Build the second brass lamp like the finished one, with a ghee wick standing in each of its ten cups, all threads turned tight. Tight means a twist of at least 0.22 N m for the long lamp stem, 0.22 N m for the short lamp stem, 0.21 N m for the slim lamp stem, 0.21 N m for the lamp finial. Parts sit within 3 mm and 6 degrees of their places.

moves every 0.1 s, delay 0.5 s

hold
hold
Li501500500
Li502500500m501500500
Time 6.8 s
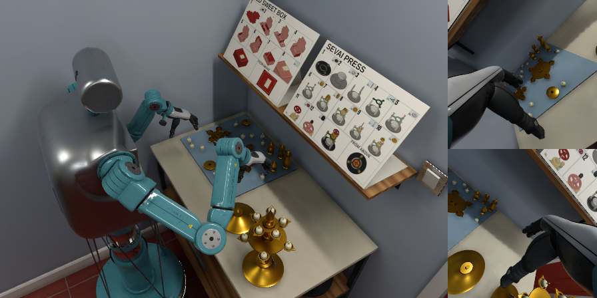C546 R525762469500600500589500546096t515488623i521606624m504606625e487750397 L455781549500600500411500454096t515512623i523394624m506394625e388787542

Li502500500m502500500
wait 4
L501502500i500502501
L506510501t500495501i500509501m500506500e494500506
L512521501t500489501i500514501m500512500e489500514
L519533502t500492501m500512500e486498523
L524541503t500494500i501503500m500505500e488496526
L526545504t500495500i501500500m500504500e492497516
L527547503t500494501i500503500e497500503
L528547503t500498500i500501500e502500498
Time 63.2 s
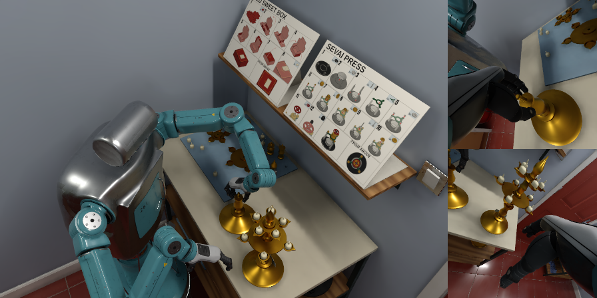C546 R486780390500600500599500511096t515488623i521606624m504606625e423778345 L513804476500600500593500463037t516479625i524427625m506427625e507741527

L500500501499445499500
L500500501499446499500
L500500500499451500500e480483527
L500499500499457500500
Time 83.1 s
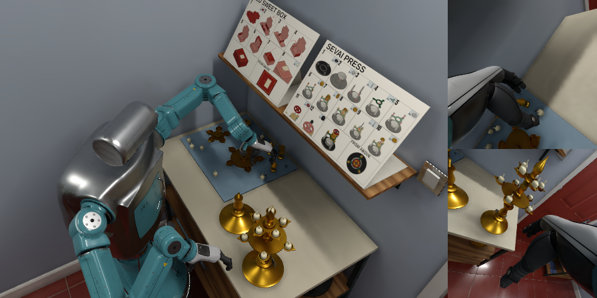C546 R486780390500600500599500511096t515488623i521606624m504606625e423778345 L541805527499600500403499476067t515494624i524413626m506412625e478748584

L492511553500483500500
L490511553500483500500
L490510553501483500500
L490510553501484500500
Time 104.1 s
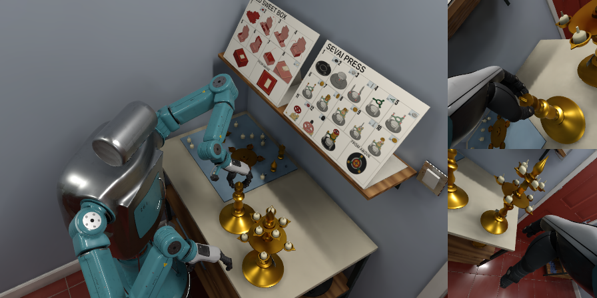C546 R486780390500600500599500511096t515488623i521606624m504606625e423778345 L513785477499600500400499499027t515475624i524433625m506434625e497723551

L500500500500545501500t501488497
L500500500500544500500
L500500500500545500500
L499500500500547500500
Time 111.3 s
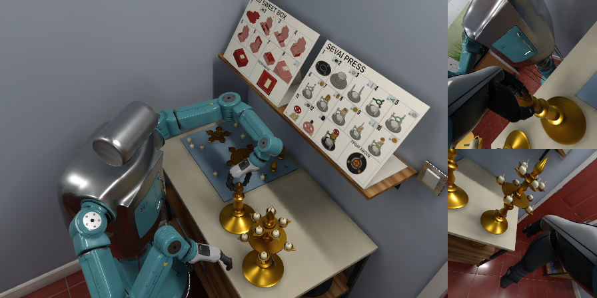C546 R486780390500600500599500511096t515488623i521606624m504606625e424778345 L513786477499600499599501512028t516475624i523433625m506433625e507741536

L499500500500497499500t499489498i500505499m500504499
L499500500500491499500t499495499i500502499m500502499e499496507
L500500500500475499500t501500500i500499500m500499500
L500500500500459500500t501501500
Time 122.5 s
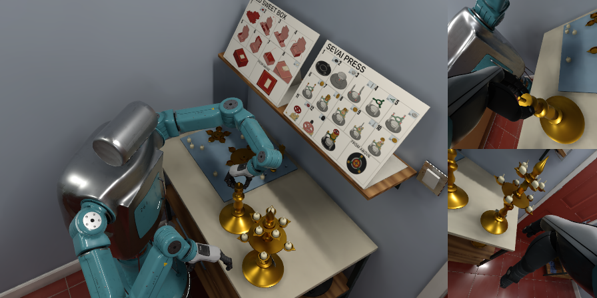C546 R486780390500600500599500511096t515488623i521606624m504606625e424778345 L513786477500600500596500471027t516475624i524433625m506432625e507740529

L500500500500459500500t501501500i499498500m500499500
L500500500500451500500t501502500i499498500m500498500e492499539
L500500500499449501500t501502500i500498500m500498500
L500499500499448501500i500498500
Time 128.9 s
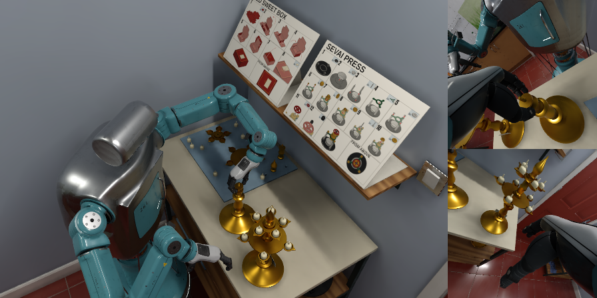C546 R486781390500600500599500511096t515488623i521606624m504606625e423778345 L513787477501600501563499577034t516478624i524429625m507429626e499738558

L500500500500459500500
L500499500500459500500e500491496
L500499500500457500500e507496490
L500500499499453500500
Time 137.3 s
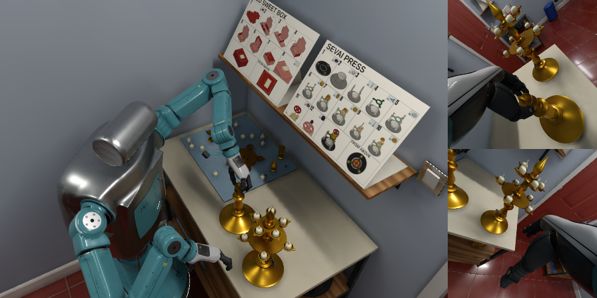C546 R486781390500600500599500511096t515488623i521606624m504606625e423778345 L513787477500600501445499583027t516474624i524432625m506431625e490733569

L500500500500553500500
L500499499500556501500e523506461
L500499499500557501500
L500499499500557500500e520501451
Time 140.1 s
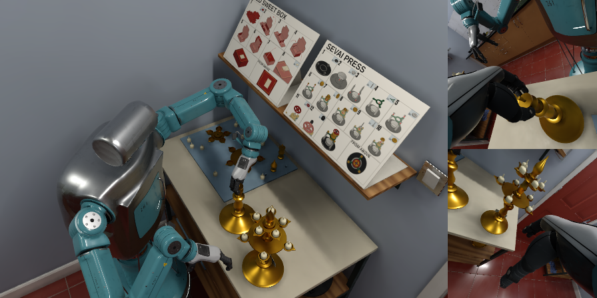C546 R486780390500600500599500511096t515488623i521606624m504606625e423777345 L513787477500600501526499597033t516478624i524429626m506429625e495738564

L499500500500457500500e505491489
L501499499500453500500
L501500499499450500500
L500500499500447500500
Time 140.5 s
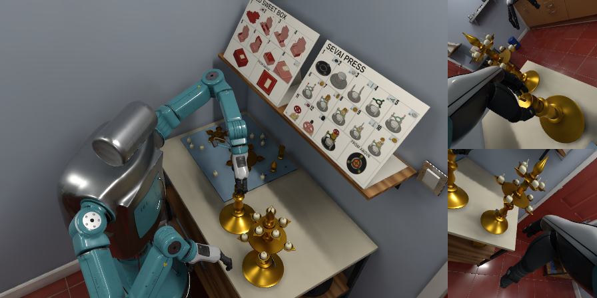C546 R486781390500600500599500511096t515488623i521606624m504606625e423777345 L513787477500600500462500593035t515478624i524428626m506428625e489732570

L500500499500455499500
L500499499500475499500
hold
L500500501
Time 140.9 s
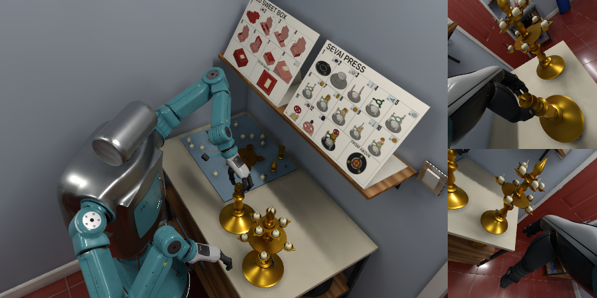C546 R486780390500600500599500511096t515488623i521606624m504606625e423777345 L513787477499600500413499549035t515478624i524428626m506428625e493727562

hold
Lt500497500i499503500m500501500
L500500500500501500500t500495500i499506500m500504500
L500500500500502500500t500495500
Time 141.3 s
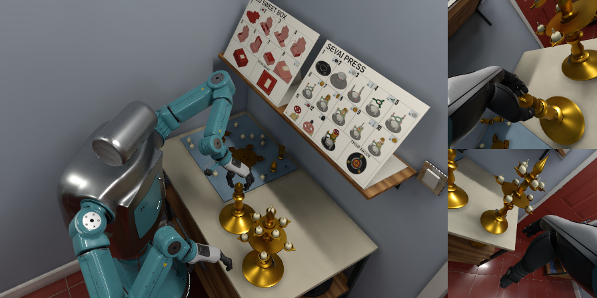C546 R486780390500600500599500511096t515488623i521606624m504606625e423777345 L513787476500600499400500509035t515478624i524428626m506428625e497723550

L500500500500505500500t500501500i500503500m500504501
L500501500500510500500t500499499m501500500
L500501500500525500500t501489497i500506498m500503498
L499501500500542501500t502478494i499511497m500507497e486518537
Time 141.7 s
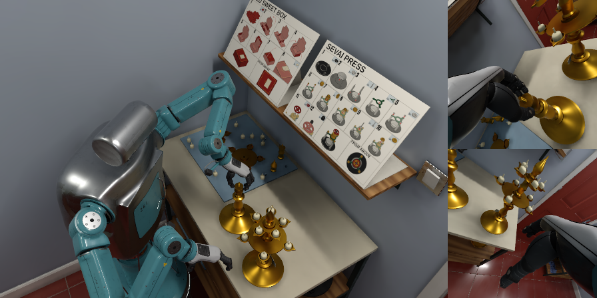C546 R486780390500600500599500511096t515488623i521606624m504606625e423777345 L513787477500600500401500510031t515476625i524431626m506430625e497723551

L500500501500549500500t502471491i498514496m499512496
L500499501500549500500t502473491i498514496m500512496
L501499500499547500500
L501499500499545500500m500513495e495510510
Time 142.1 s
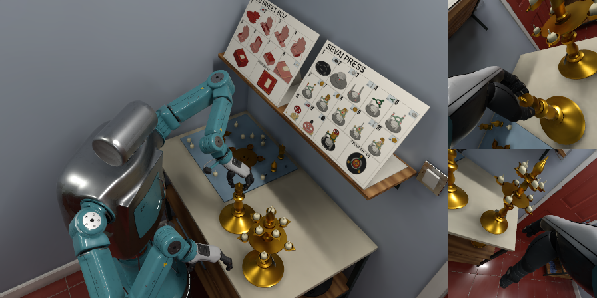C546 R486781389500600500599500511096t515488623i521606624m504606625e423777345 L513787476500600500404500529029t516476624i524433626m506432625e496725556

L501499500499543499500
Re501500500 L501499499499544499500e509521495
L501499499499544500500
L501499499499536501500
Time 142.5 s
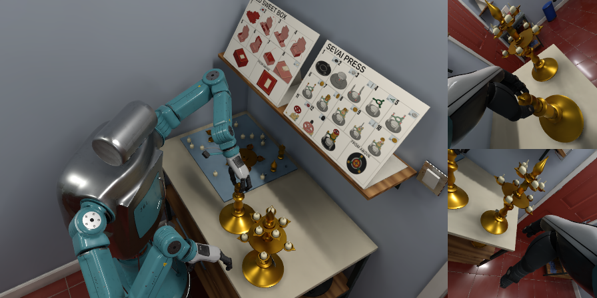C546 R486780390500600500599500511096t515488623i521606624m504606625e423777345 L513787477499600501446499584025t516473624i524433625m506432625e490733569

L500498499500526500500
L500499499500520500500
L500499499500518500500
L500499499500518500500
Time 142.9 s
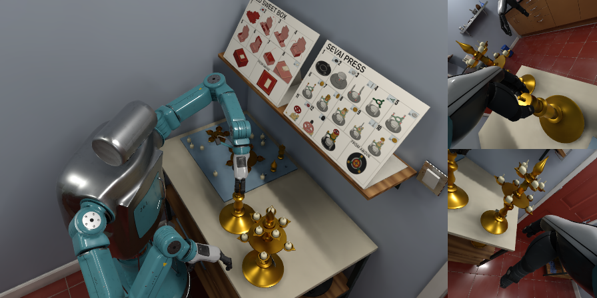C546 R486781390500600500599500511096t515488623i521606624m504606625e423777345 L513787477500600500507500600025t516473624i524433626m506432625e493740568

L499499499500518500500t500475491
L499499499500518500500
L500499499500518500500
L500499499500518500500
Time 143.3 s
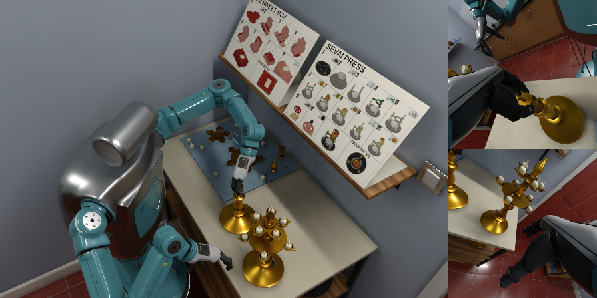C546 R486780390500600500599500511096t515488623i521606624m504606625e423777345 L513787477500600500539500592025t517473624i524433626m506432625e497742563

L500499499500518500500
L499498499501518500500
L499499499501517500500
L499499499500518500500e506497484
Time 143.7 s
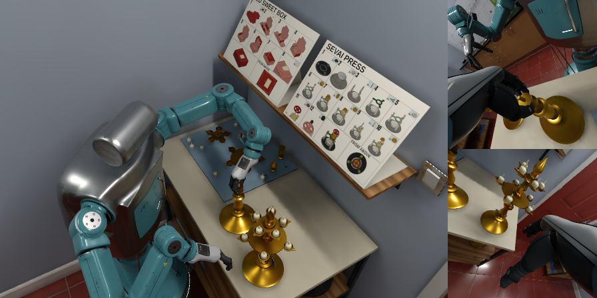C546 R486780390500600500599500511096t515488623i521606624m504606625e423777345 L513787477500600500561500579025t516473624i524433625m506432625e500744557

L499498500500518500500
L499498499501518500500
L499499499501518500500
L499499500500518500500
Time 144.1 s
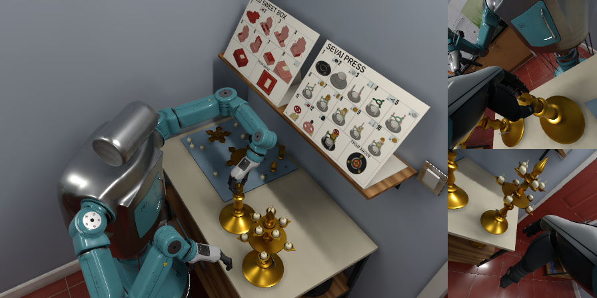C546 R486781390500600500599500511096t515488623i521606624m504606625e423777345 L513787477500600500579500561025t516473624i524433625m506432625e503745551

L499498500500518500500e504495484
L499498500501518500500t499474491
L499498500501519500500
L499499500500519500500
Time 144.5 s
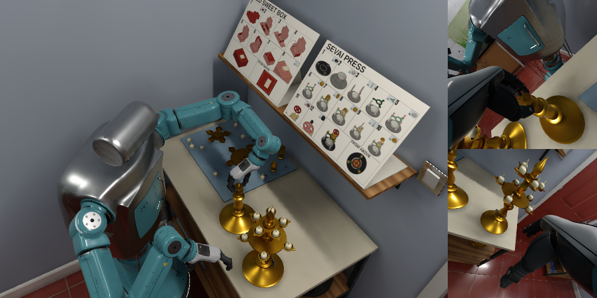C546 R486780390500600500599500511096t515488623i521606624m504606625e423777345 L513787477500600500592500538025t517473624i524433625m506433625e505744544

L499499500500518500500e502495485
L499498500501514500500
L499498500501509500500
L499499501500507500500t496474491m500511495
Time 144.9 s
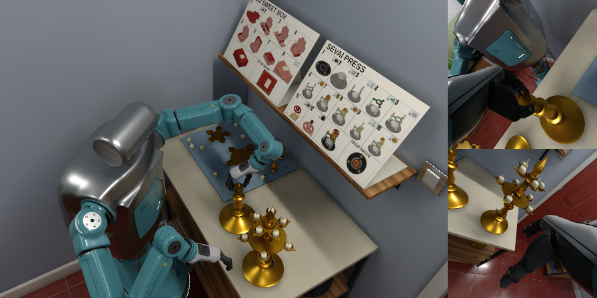C546 R486781390500600500599500511096t515488623i521606624m504606625e423777345 L513787477500600500599500513025t517473624i524433626m506433625e507743538

L499499501500507500500
L499498501500507500500
L499498501501506500500t494474491m501510496
L500500500500498500500
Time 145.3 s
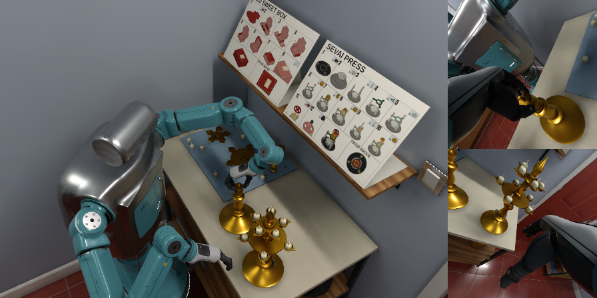C546 R486781389500600500599500511096t515488623i521606624m504606625e423777345 L513787476500600500600500494025t519473624i524433626m506433625e507742533

hold
hold
hold
hold
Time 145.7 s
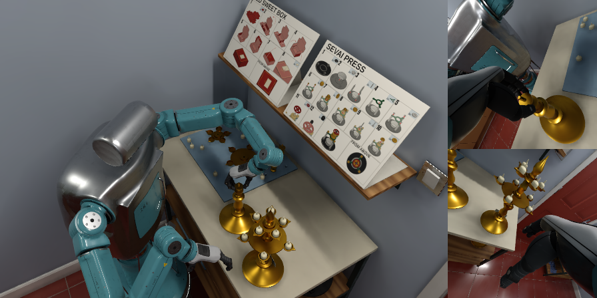C546 R486781389500600500599500511096t515488623i521606624m504606625e423777345 L513787476500600500599500485025t519474624i524433626m505434624e507742532

L499499501500500500500t496486496i499508498m500506498
L499499500500499500500t500499500i500501500m500501500
L499499500500496500500t500501500i500499500m500499500
L500499500500490500500t500501500i500498500m500498500
L500500501500475500500t500501500i500498500m500497500
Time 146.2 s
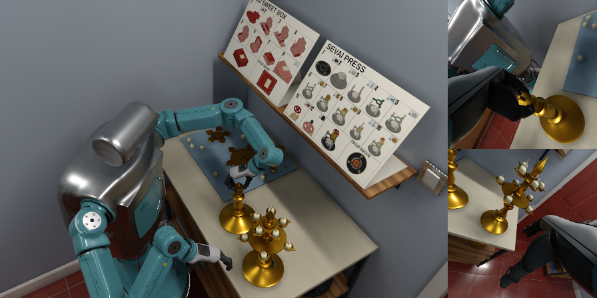C546 R486781390500600500599500511096t515488623i521606624m504606625e423777345 L513788476500600499599500489025t517473624i524433626m506433625e507743533

L500500501500459500500t500501500i500497500m500497500e493498533
L500500501500451500500t499506500i500493500m500493500
L500499500499449500500m500495500
L500500500499448500500t498504500i499496500e482498544
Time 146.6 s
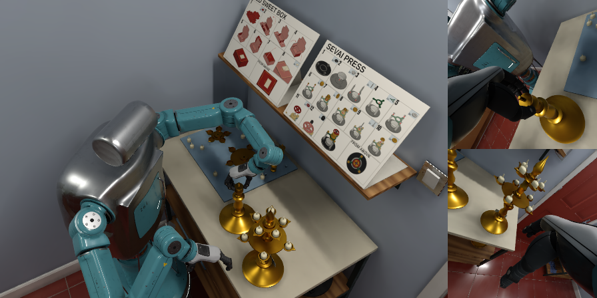C546 R486781390500600500599500511096t515488623i521606624m504606625e423777345 L513787476501600500600499497030t517476625i524432626m506432625e507743534

L500500500499448500500
L500500500499449500500e478494538
L500499500499450500500
L500499500499452500500
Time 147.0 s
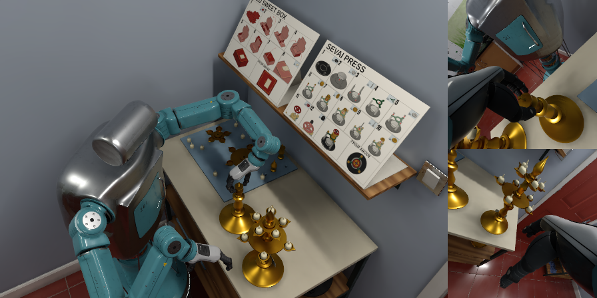C546 R486780390500600500599500511096t515488623i521606624m504606625e423777345 L513787477501600500581499559040t517481625i524425626m506425625e503743550

L500500500499455500500e485488516
L500500499499468500500
L500499499499486500500
hold
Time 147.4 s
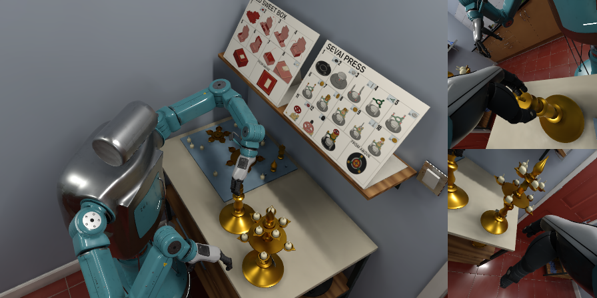C546 R486781390500600500599500511096t515488623i521606624m504606625e423777345 L513787477501600501518499598042t515482625i523424626m506425625e494740566

L500500500
hold
R499498498500501500500 L499496500
R496495493500503500500e493490493 L500486500
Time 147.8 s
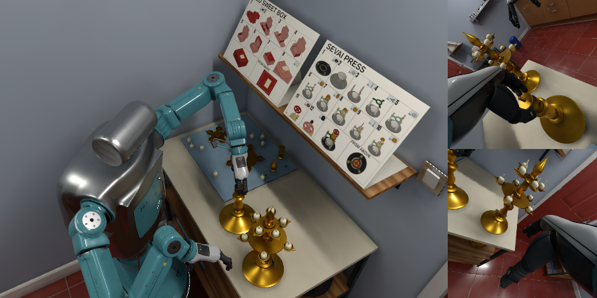C546 R486780390500600500599500511096t515488623i521606624m504606625e423777345 L513787476501600500473500596043t515482625i523424626m506425625e491737570

R493491488500506500500e486483487 L502477503500498500500
R490489484500508500500e483479486 L505476513500494500500
R491488484500508500500e483481488 L509485525500490500500
R493491488500506500500 L513506535500486501500
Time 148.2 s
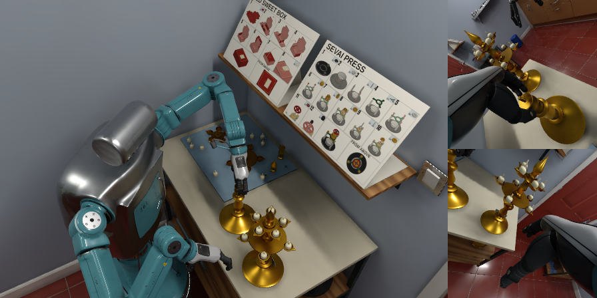C546 R486780389500600500599500510096t515488623i521606624m504606625e423777345 L513787476501600500473500596043t515482625i523424626m506425625e490736570

R495494492500504500500 L516525541500483501500
L516533542500483500500
L515532541500483500500
L514528536501485500500
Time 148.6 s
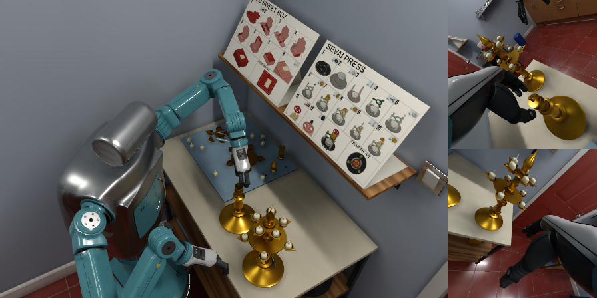C546 R482776383500600500600500500096t515488623i521606624m504606625e417769340 L515778482501600500465500594043t515482625i523424626m506425625e487735574

L511524530501487500500
L508518522500491500500
L505511514500494500500
L503505506
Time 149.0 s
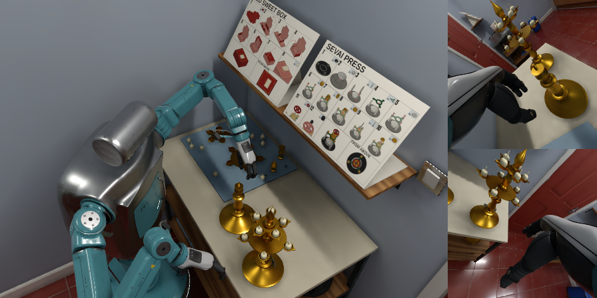C546 R481775381500600500600500497096t515488623i521606624m504606625e415768339 L522790499500600499443500582043t515482625i523424626m506425625e477744584

hold
L500500500
hold
hold
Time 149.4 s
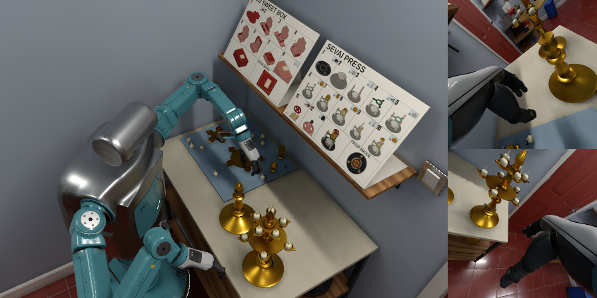C546 R481775381500600500600500497096t515488623i521606624m504606625e415768339 L525798509500600500432500573043t515482625i523424626m506425625e471749589

B501496504
B502487514
B505475527
B508464539
B510455549
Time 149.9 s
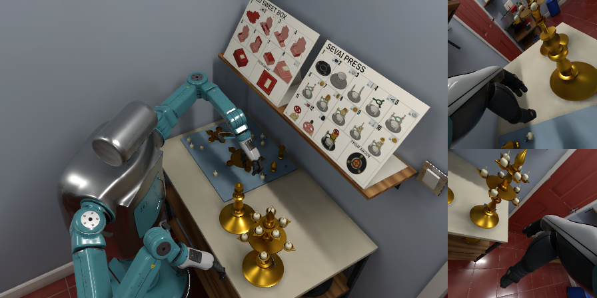C546 R481775381500600500600500497096t515488623i521606624m504606625e415768339 L526798510500600500431500573043t515482625i523424626m506425625e471749589

B512448557
R500500499 B513443563
B514440567
B515439568
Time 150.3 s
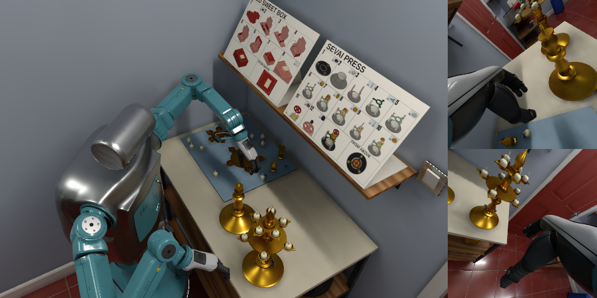C546 R486774378500600500600500504096t515488623i521606624m504606625e424768331 L521798510500600500426500567043t515482625i523424626m506425625e460749584

B515440566
B514444562
B512450557
B510457548
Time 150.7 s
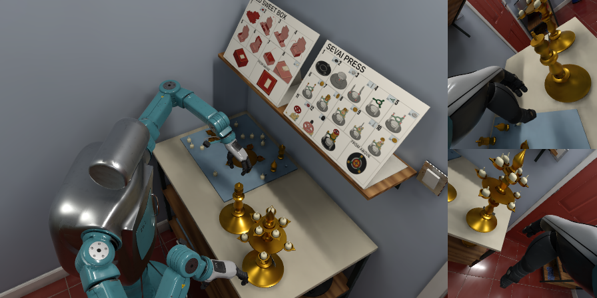C546 R501774372500600500597500523096t515488623i521606624m504606625e449768314 L510798508500600500414500552043t515482625i523424626m506425625e436749569

B507466538
B505477526
B502488514
hold
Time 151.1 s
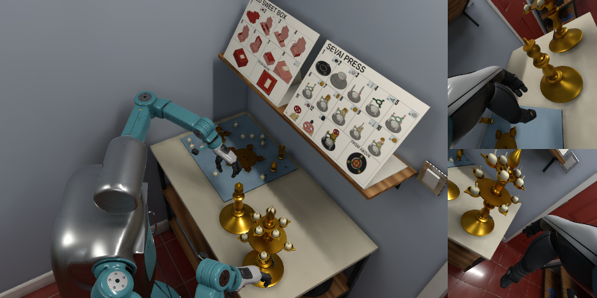C546 R518775369500600500591500542096t515488623i521606624m504606625e478768302 L500798504500600500406500534043t515482625i523424626m506425625e415749550

hold
hold
hold
hold
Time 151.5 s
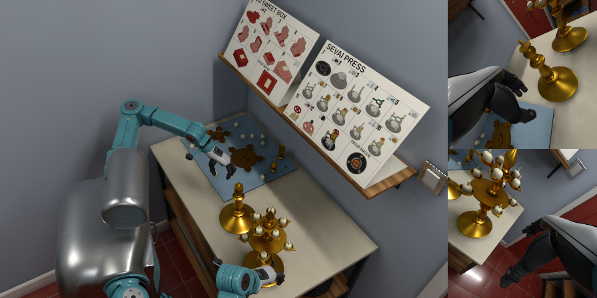C546 R525775369500600500587500550096t515488623i521606624m504606625e491768298 L495798501500600500403500526043t515482625i523424626m506425625e407749540

hold
L498506508500502500500t500498500i500503500m500502501
L497512516500504500500t500495499i500503499m500501500
L495519526500506500500t500498500i500502500m500501500
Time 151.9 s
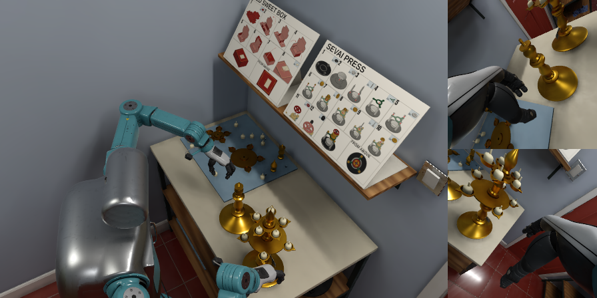C546 R525775369500600500587500550096t515488623i521606624m504606625e491768299 L495798502500600500403500526043t515482625i523424626m506425625e407749540

L494524532500508500500m500501500
L493527536500509500500
L492528537500509500500
L492528537500510500500
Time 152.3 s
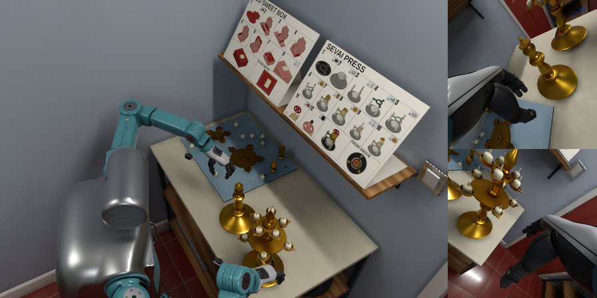C546 R525775369500600500587500550096t515488623i521606624m504606625e491768298 L494801505500600500404500529039t515480624i523426626m506426625e405750540

L493527536501509499500
L494523532501508499500
L495519526501507500500
L496514519501505500500
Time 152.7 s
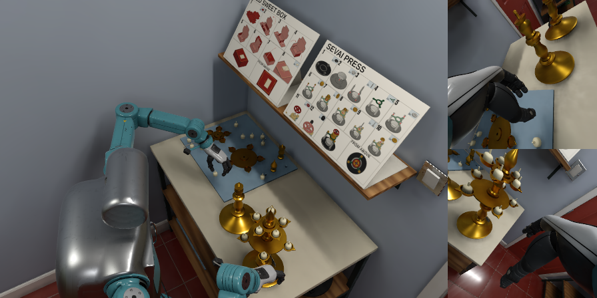C546 R525775369500600500587500550096t515488623i521606624m504606625e491768298 L492812519500600499408500540038t515480624i523427626m506427625e401753540

L498510512500503500500
L499505506500502500500
hold
hold
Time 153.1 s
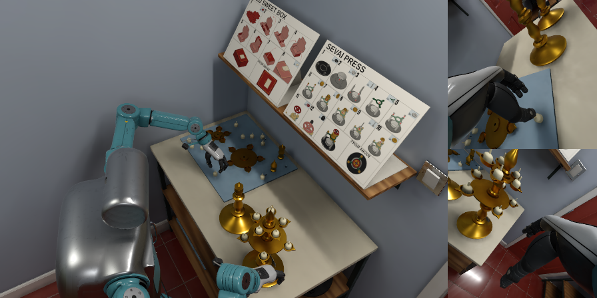C546 R525775369500600500587500550096t515488623i521606624m504606625e491768298 L489822533500600500414500551038t515480625i523427626m506427625e402753540

hold
L501510501
L501521501
L501524501
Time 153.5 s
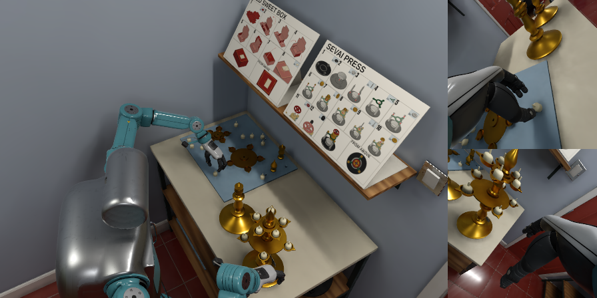C546 R525775369500600500587500550096t515488623i521606624m504606625e491768298 L488824536500600500416500554038t515480625i523427626m506427625e403754540

L500519500
L500513500
L500509500
L500505500
hold
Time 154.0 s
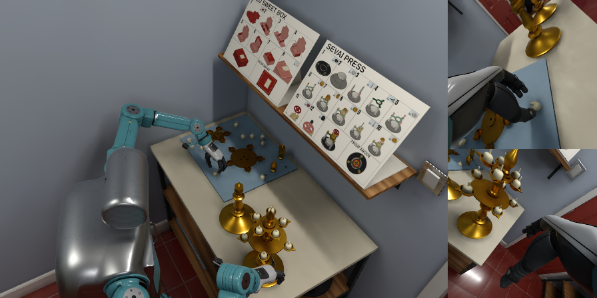C546 R525775369500600500587500550096t515488623i521606624m504606625e491768298 L489830537500600500416500554038t515480625i523427626m506427625e406754540

hold
hold
Lt500495500i500506500m500505500
hold
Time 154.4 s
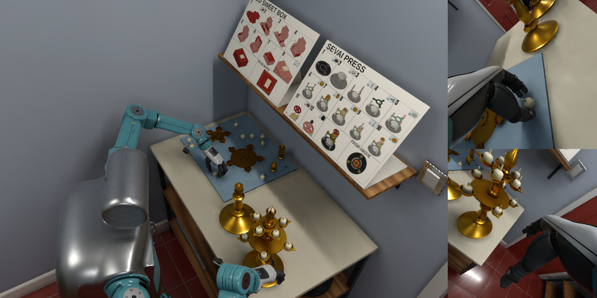C546 R525775369500600500587500550096t515488623i521606624m504606625e491768298 L489835537500600500416500554038t515480625i523427626m506427625e408755540

Lt500495500i500506500m500505500
Lt500495500i500507500m500505500
Lt500496500i500506500m500505500
Lt500495500i500507500m500505500
Lt500495500i500507500m500505500
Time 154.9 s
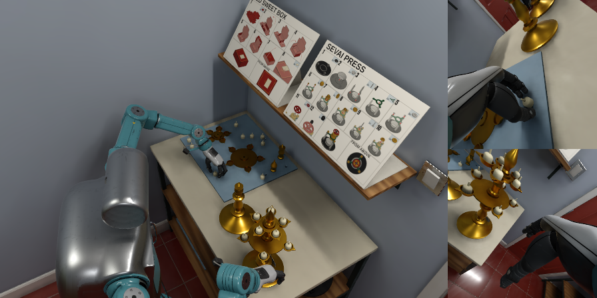C546 R525775369500600500587500550096t515488623i521606624m504606625e491768298 L489836537500600500416500554031t515476625i523431626m506430625e408755540

Lt499495500i500507500m500505500
Lt500501500i500501499m500505500
Lt500497499i500505498m500501499
Lt501492498i499506498m500502499
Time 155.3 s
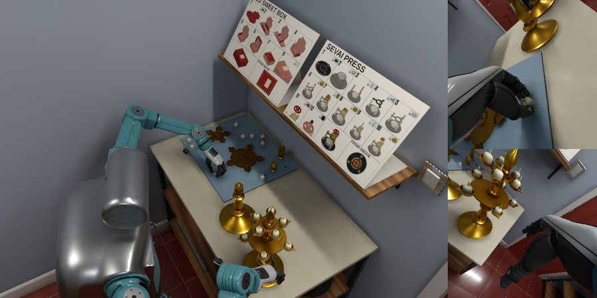C546 R525775369500600500587500550096t515488623i521606624m504606625e491768298 L489835537500600500416500554019t516471625i524438626m506436625e408755540

Lt501489498m500502499
L501495500t501491498m500502499
L502487502
L508481508
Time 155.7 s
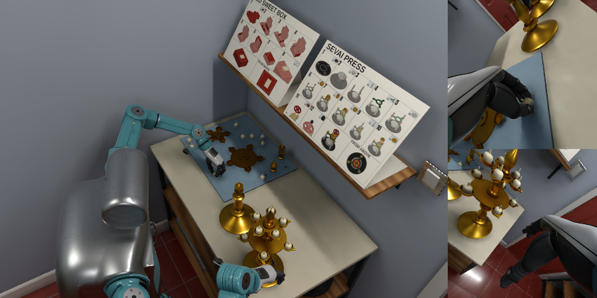C546 R525775369500600500587500550096t515488623i521606624m504606625e491768298 L489835537500600500416500554016t515472625i524442626m506441626e408755540

L517480517e517493501
L525485524
L530490529
L528497528t502491498i499506498m500503499
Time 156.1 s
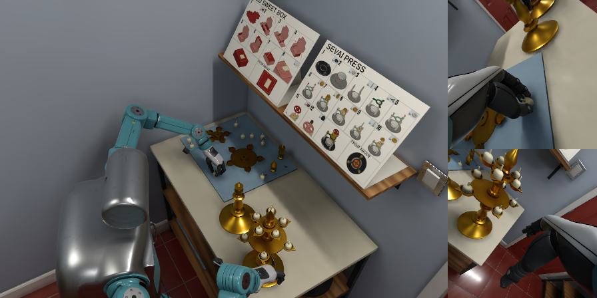C546 R525775369500600500587500550096t515488623i521606624m504606625e491768298 L489833537500600500416500554014t515470625i524442626m506440625e407755540

L525502524
L518506516t502490497i498507498m500504498
L509509508
L502508504
